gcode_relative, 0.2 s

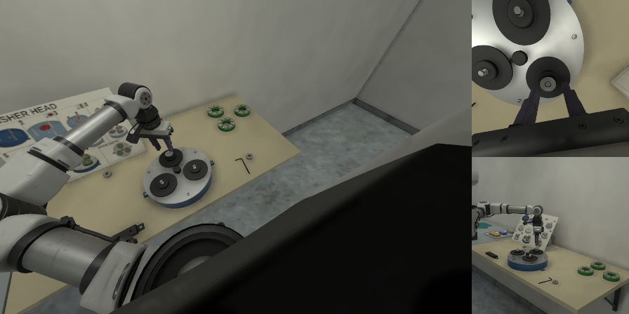R 735 22 131, 0 0 -100, 54 84 0, 40. Base. Camera 236 -35 602, 54 -29 -79, -47 -88 0

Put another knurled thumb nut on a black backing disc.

G91 G1 X7.3 Y23.4 Z21.0 A0.0 B-0.1 C14.9 S60.0
